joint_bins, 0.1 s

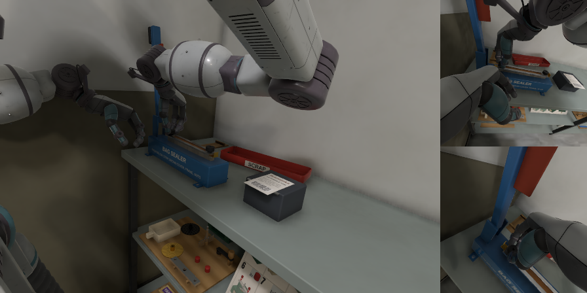R joints 76 0 -95 105 28 -90 88, 466 314 117, 0 0 -100, 95 30 0, 15, tips 21 39 152, 34 75 154, 8 74 154. L joints -32 15 30 140 66 -66 18, 293 272 107, 6 -71 -70, -98 -19 11, 30, tips 21 -33 153, 30 -83 155, 6 -83 155. Torso joints 554. Base. Camera -27 -439 334, 68 68 -29, 72 -68 10

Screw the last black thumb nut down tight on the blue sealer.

123 123 132 123 126 111 145 0 128 128 128 128 128 128 128 128 128 128 128 128 128 127 128 128 66 128 128 128 128 128 128 128 128 128 128 128 128 128
